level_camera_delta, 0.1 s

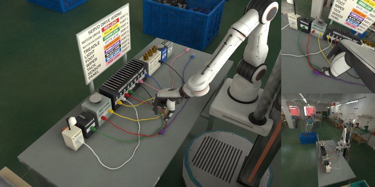R 98 991 915, -18 98 -13, -73 -4 68, 25, tips 21 34 177, 22 99 178, 9 62 105, -14 57 93, -30 56 84. Base. Camera 1095, -1 67 74, 100 1 0

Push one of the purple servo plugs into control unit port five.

R520517488494489499501t499500500i500500500m500500500r500500500l500500500
